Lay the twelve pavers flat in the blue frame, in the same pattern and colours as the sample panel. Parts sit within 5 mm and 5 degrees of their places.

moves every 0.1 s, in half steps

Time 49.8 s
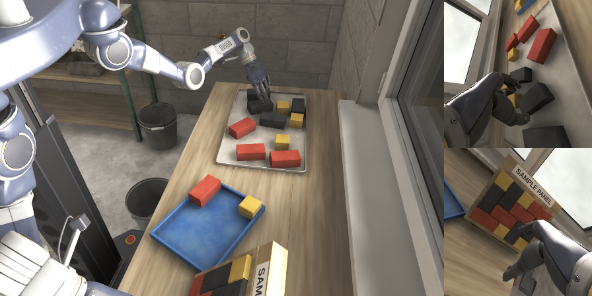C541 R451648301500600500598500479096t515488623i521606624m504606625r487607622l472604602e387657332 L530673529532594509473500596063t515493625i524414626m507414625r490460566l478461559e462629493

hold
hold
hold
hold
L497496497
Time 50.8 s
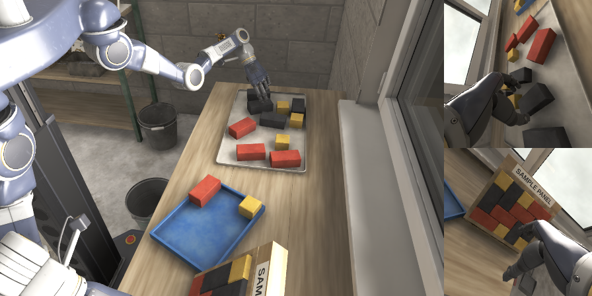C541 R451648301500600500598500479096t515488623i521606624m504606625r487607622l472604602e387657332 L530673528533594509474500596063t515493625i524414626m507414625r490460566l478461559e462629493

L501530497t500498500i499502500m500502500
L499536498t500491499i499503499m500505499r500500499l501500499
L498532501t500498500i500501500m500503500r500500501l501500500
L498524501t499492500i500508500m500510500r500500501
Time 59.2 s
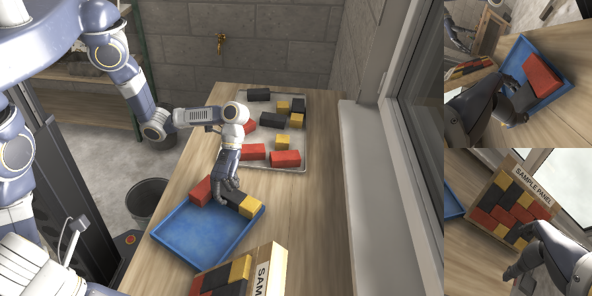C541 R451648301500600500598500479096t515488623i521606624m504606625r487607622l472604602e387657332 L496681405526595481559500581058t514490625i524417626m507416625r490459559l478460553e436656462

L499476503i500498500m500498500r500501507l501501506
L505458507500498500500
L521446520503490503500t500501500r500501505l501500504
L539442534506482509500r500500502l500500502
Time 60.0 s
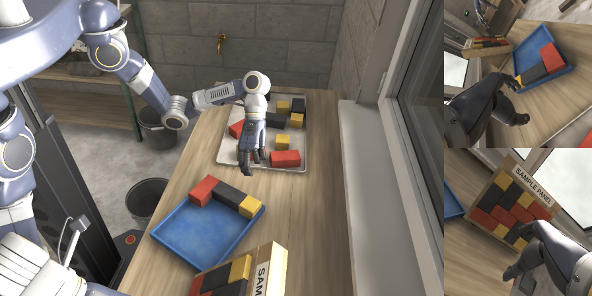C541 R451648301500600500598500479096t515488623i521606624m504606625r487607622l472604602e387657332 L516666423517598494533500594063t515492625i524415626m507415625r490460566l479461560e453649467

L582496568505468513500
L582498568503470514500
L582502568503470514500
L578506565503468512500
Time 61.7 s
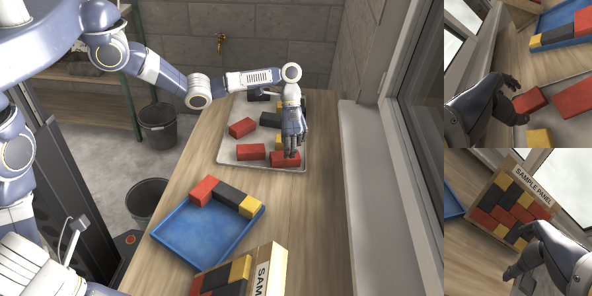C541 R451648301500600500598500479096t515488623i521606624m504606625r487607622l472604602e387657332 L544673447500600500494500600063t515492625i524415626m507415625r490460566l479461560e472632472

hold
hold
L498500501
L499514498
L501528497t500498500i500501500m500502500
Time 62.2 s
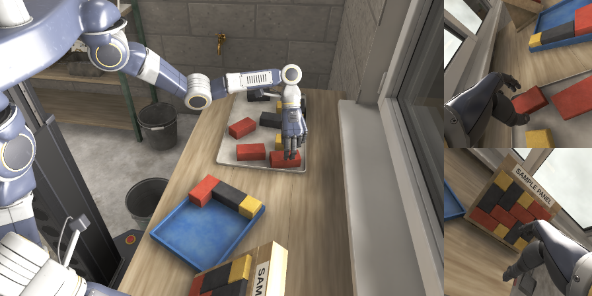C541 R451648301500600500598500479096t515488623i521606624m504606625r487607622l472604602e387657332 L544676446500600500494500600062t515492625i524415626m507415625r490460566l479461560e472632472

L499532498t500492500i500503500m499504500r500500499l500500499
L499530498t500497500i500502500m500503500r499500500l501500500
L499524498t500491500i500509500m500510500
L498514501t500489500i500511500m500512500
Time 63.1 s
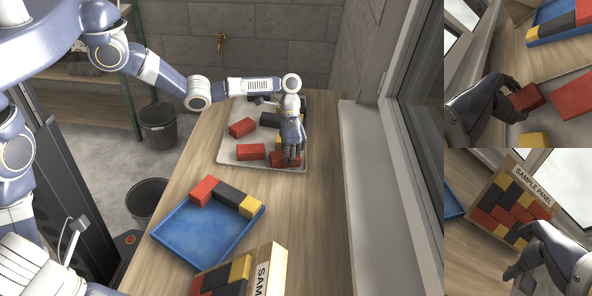C541 R451648301500600500598500479096t515488623i521606624m504606625r487607622l472604602e387657332 L545682446500600500494500600044t515484625i524425626m507425625r490460565l479461559e471633471

L498500501t504457484r500500497l501500497
L498496501t504456484i498524494m499523492r500500497l501499498
L498480501l501499498
L497458499r500500497l500500498
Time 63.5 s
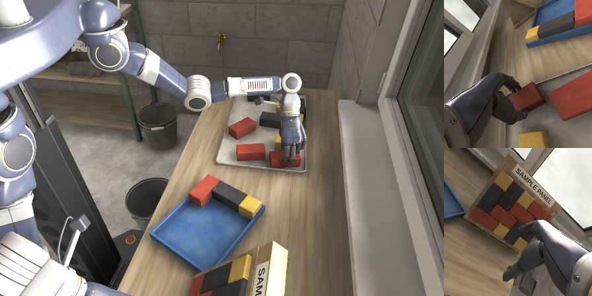C541 R451648301500600500598500479096t515488623i521606624m504606625r487607622l472604602e387657332 L545681446499600500494500600043t515483625i524425626m506425625r490460561l479460555e471633471

L494432490499498498500
L483418479500494500500t504458484i498523494m499522492r500499497l500500498
L464432454500486500500t504459485i498522494m499521492l500499498e478524498
L450456430500478500500t503460486i498521494m500520493r500499498l500499498
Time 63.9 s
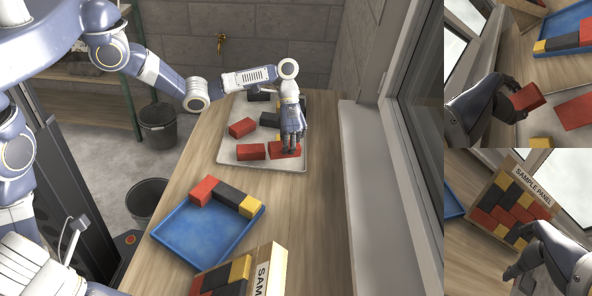C541 R451648301500600500598500479096t515488623i521606624m504606625r487607622l472604602e387657332 L541667441500600500488500599043t515483625i524425626m506425625r490459558l479460553e469636471

L441474418500476500500t503461487r500499498
L440484416500476500500l500499499
L439492414500474500500r499499499l500499499
L439496414498476501500
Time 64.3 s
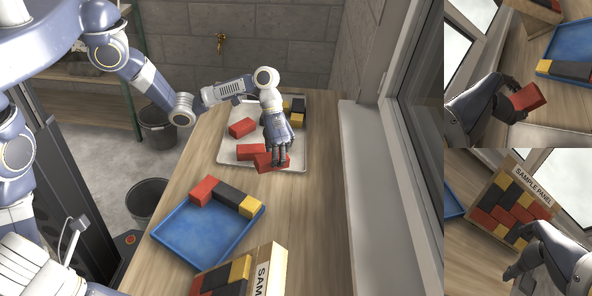C541 R451648301500600500598500479096t515488623i521606624m504606625r487607622l472604602e387657332 L528664422500600500469500595043t515483625i524426626m507425625r490458557l478459551e458646465

L440496416498476501500
L440496416500476500500t504460487r500499499
L440496416500476500500
L439496414501476502500
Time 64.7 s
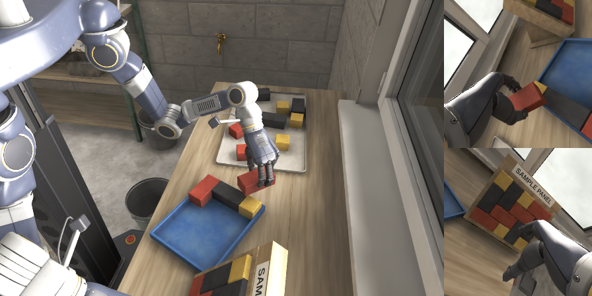C541 R451648301500600500598500479096t515488623i521606624m504606625r487607622l472604602e387657332 L515664403500600500452500588043t515483625i524426626m507425625r490458556l478458551e448652458

L440496416498476501500
L440498416498476501500
L438496417500476500500
L440496416500474500500
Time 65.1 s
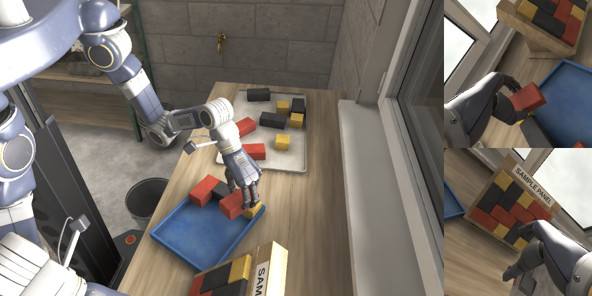C541 R451648301500600500598500479096t515488623i521606624m504606625r487607622l472604602e387657332 L502664384499600500437500578043t515483625i524426626m507425625r490457556l478458551e444655452

L440498416498474501500
L442500420498476501500
L448504430500478500500
L458508444500482500500
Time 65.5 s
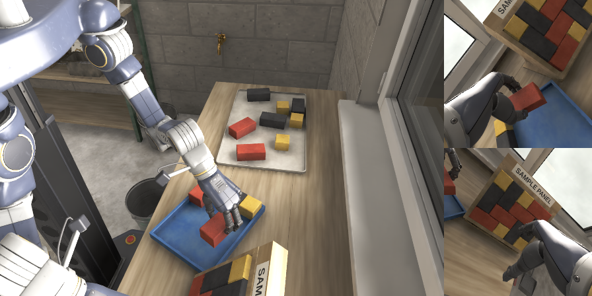C541 R451648301500600500598500479096t515488623i521606624m504606625r487607622l472604602e387657332 L490665366500600500424500565043t515483625i524426626m507425625r490457556l478458551e445654445

L472514462498488501500
L484516481498492501500
L491510495t505460487m498520493
hold
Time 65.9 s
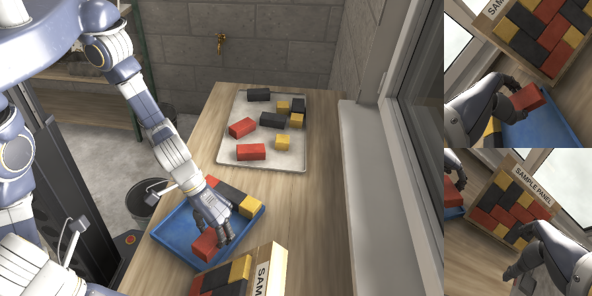C541 R451648301500600500598500479096t515488623i521606624m504606625r487607622l472604602e387657332 L486668360499600499419500559043t515483625i524426626m507425625r490457556l478458551e445653442

L499496503500500500500
hold
L499498503t504459486m499521493
L499508503
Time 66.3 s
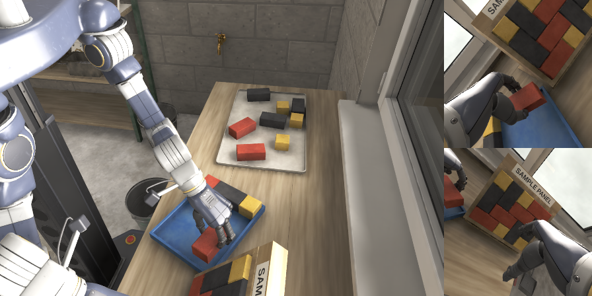C541 R451648301500600500598500479096t515488623i521606624m504606625r487607622l472604602e387657332 L486668360499600500419500559043t516483625i524425626m506425625r490457556l478458551e445653442

L500520504500502500500
L500528504
L500530504
L499526503
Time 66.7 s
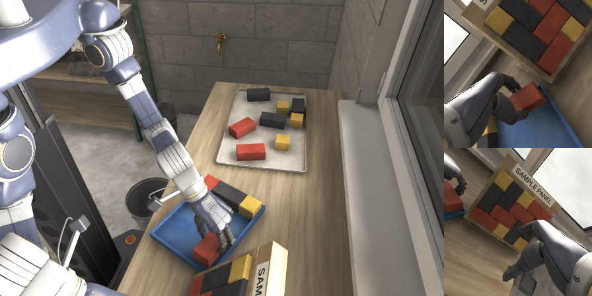C541 R451648301500600500598500479096t515488623i521606624m504606625r487607622l472604602e387657332 L486675360499600500420499560043t516483625i524425626m506425625r490457556l478458551e442655444

L499522503
L499520498
L500518496
L498510496t503460487m500520493
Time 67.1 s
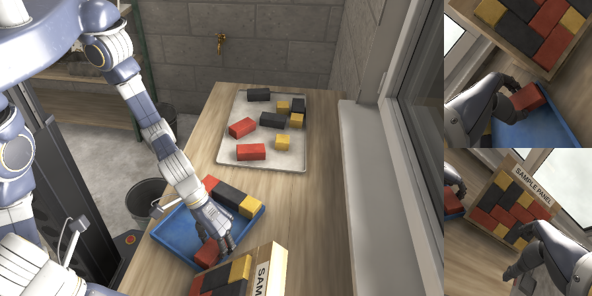C541 R451648301500600500598500479096t515488623i521606624m504606625r487607622l472604602e387657332 L486680359499600500420499560043t516483625i524426625m506426626r490457556l478458551e440655445

L499502498
hold
L500498500
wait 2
L499496503
hold
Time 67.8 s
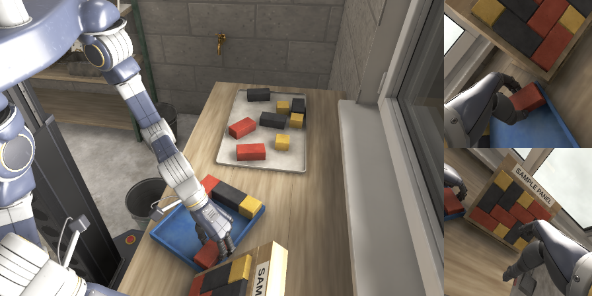C541 R451648301500600500598500479096t515488623i521606624m504606625r487607622l472604602e387657332 L486681359499600500420499560043t516484625i524426625m507426625r490457556l478458551e440655445

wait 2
L499500503t502475495i498512498m499512497
Lt500496500i500502500m500502500
Lt500501500i500499500m500499500
Lt500502500i500498500m500498500
L499500503t500503500i500496500m500496500
Lt500506499i500494500m500494500r500501501l500501501
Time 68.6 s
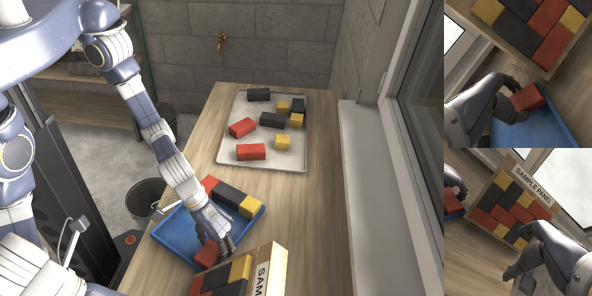C541 R451648301500600500598500479096t515488623i521606624m504606625r487607622l472604602e387657332 L486681359499600500420499560049t516487625i524423626m507423626r490457556l478458551e440655445

Lt500504500i500494500m500494500r500503503
Lt500501500i500497500m500497500r500502506l501502505
L498492501t500502500i500495500m500495500r500501504l501501503
L498474501r500500503l501501503
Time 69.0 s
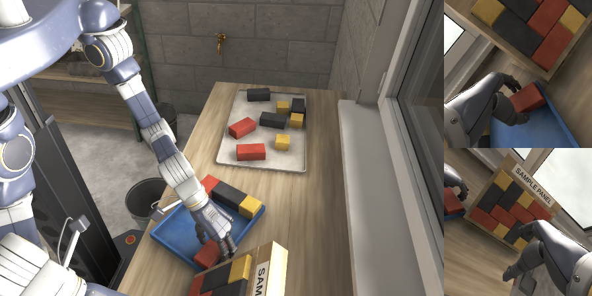C541 R451648301500600500598500479096t515488623i521606624m504606625r487607622l472604602e387657332 L486680359499600500420499560058t516491625i524417626m507418626r490460561l478460555e440655445

L504456509500496500500r500499504l500501504
L511444528498488501500
L520444555498478501500r500499503l500500504
L533458586498466501500r500500502
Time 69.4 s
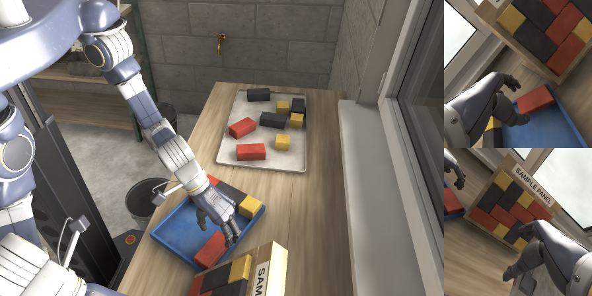C541 R451649301500600500598500479096t515488623i521606624m504606625r487607622l472604602e387657332 L489669365499600499415500552063t516493624i524414626m507414626r490459564l478461559e442655444

L542474608499460503500
L545488616498458501500r500501501
L546496615498458501500
L546498615498460501500
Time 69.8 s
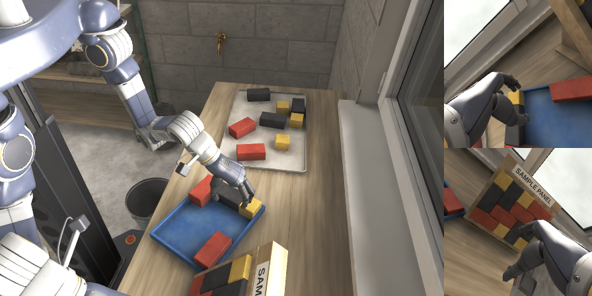C541 R451648301500600500598500479096t515488623i521606624m504606625r487607622l472604602e387657332 L498666389498600496403499523063t516493624i524414626m507414626r490460566l478461560e435657450

L546500615498460501500
L545500616498458501500
L545500616499458498500
L545498616499460498500
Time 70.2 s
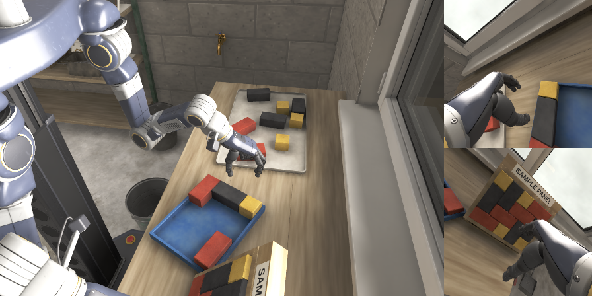C541 R451648301500600500598500479096t515488623i521606624m504606625r487607622l472604602e387657332 L509666415500600494400499491063t516493624i524414626m507414626r490460566l478461560e429658453

L545498616497460499500
L546500613497460499500
L546500613499458498500
L545498616499458498500
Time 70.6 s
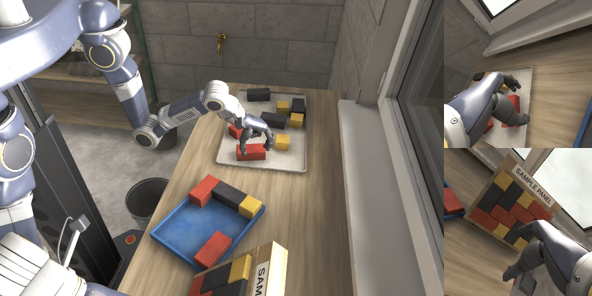C541 R451648301500600500598500479096t515488623i521606624m504606625r487607622l472604602e387657332 L519666441503600492408499460063t516493624i524414626m507414626r490460566l478461560e431658454

L545498616499460498500
L544500614499460498500e539490517
L544500614498458496500
L544498614498458496500
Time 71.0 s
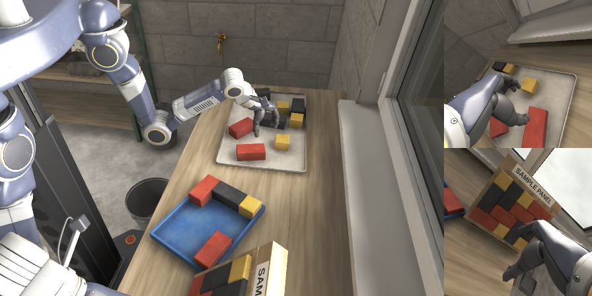C541 R451648301500600500598500479096t515488623i521606624m504606625r487607622l472604602e387657332 L530666467506599492426499433063t516493624i524414626m507414626r490460566l478461560e440656457

L546498613499460498500
L546498613499460498500
L544498614498458496500
L543498612500458496500
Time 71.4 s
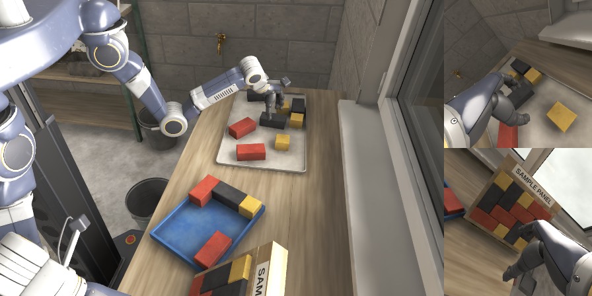C541 R451648301500600500598500479096t515488623i521606624m504606625r487607622l472604602e387657332 L540666492510599493450499413063t516493624i524414626m507414626r490460566l478461560e452650462

L542500610501460497500
L543502606501462497500
L538506595500464496500
L529516577500470496500
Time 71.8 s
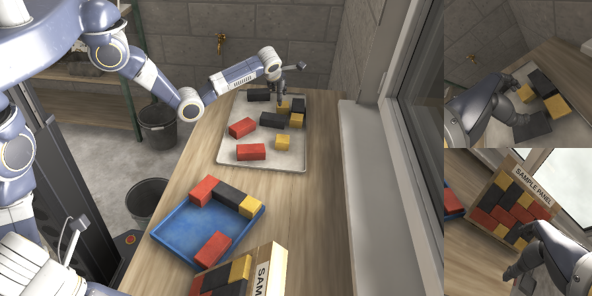C541 R451648301500600500598500479096t515488623i521606624m504606625r487607622l472604602e387657332 L550667516513599496478499402063t516493624i524414626m507414626r490460566l478461560e465640468

L519524553501478497500
L511528528502486499500
L504522511502492499500
L501510502
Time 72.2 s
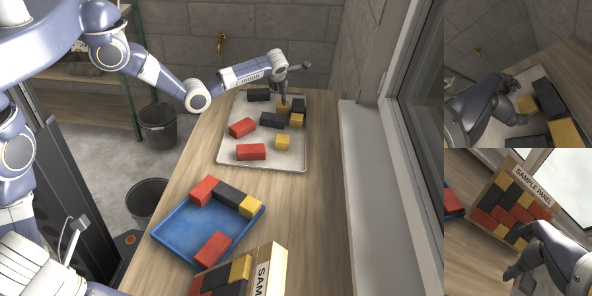C541 R451648301500600500598500479096t515488623i521606624m504606625r487607622l472604602e387657332 L553673524515599498490499400063t516493624i524414626m507414626r490460566l478461560e469635471

hold
hold
hold
L499514498
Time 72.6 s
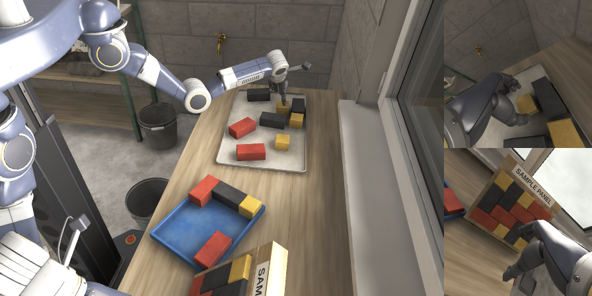C541 R451648301500600500598500479096t515488623i521606624m504606625r487607622l472604602e387657332 L553673524515599498490500400063t516493624i524414626m507414626r490460566l478461560e469635471

L499528496t499498500i500502500m499502500
L497534497t500492500i499503500m499504499r500500499l501500499
L497532499t500497500i500502500r500499500l501500500
L498524501t500490500i500509500m500510500r500500501
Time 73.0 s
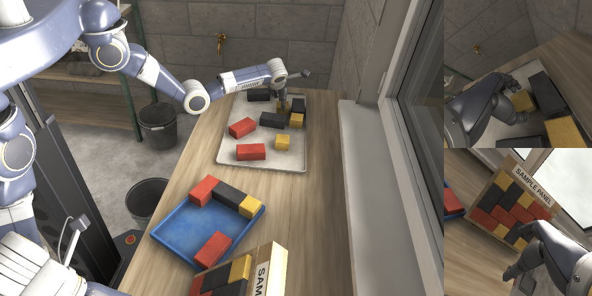C541 R451648301500600500598500479096t515488623i521606624m504606625r487607622l472604602e387657332 L553681524515599498490500400056t515488625i524417626m506418625r490460566l479461559e468636471

L498514501t500489500i500512500m500512500r500500501
Li500512500m500511500
L497500499t500494499i499502499m500502499r500500499l500500499
Lt501476495i499509498m500509497r500500497l500500498
Lt503460487i498516496m500517494l500500497
